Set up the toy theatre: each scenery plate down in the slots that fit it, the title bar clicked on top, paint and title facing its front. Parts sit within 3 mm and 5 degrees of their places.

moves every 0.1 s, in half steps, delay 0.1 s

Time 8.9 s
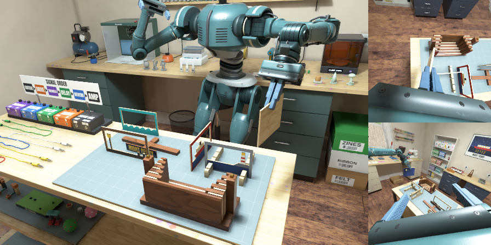C527 R467527565518523404412459474110e432582639 L552582422459582460429499570003e624546501

L494500510500566500500
L496500509500564500500
L496500509500564500500
L496500509500566500500
L496500509499560498500
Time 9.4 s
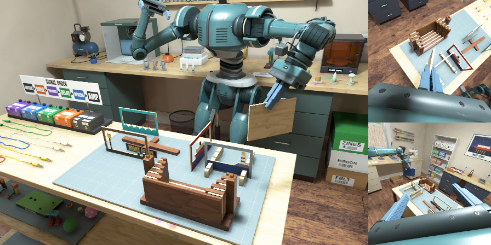C527 R467527565518523404412459474110e432582639 L551582425443581492485499599003e615547496

L499500507499550498500
L501502506499534498500
L499504503500516500500
L500504500500506500500
L500502500
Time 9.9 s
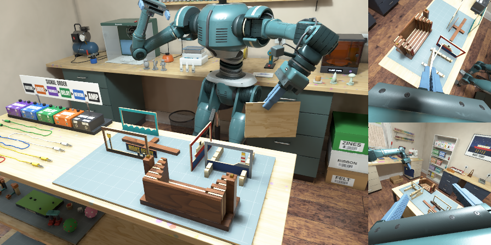C527 R467527565518523404412459474110e432582639 L551583426443582507512500599003e605547493

hold
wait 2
B502502497
B507507489
B514514477
B522521465
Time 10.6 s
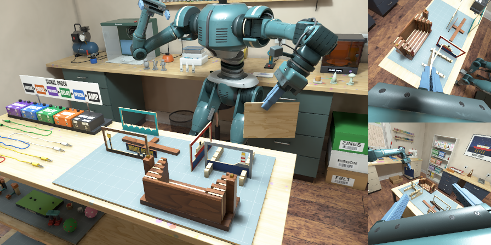C527 R467527565516523404412459476110e433582639 L547582424443582508514500599003e601547488

B528526455
B532530448
B535532444
B535532445
B533531448
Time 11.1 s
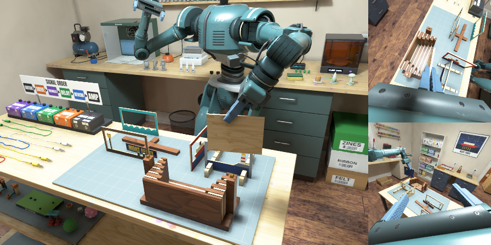C527 R459527559501523403409459490110e437582638 L517583408445582517529500596003e581547465

B529527453
B523522461
B517516472
L501498501 B509509485
hold
